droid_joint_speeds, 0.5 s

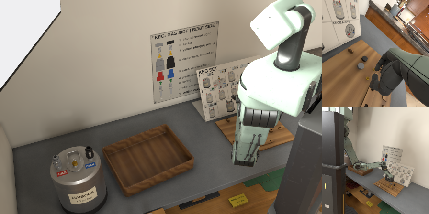R joints 60 17 82 -30 -77 55, 293 -553 824, 0 0 -100, -41 -91 0, 3, tips 22 40 128, 24 73 130, 8 53 89, -13 48 80. Torso joints 699. Base. Camera -234 819 2115, 51 -58 -64, -76 -64 -3

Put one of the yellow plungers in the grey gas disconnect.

[-0.01, -0.01, -0.13, -0.02, 0.12, 0.08, 0.97, 0.000, 0.000, 0.000, 0.000, 0.000, 0.000, 0.000, 0.000, 0.000, 0.000, 0.000, 0.000, 0.000, 0.000, 0.000, 0.000]
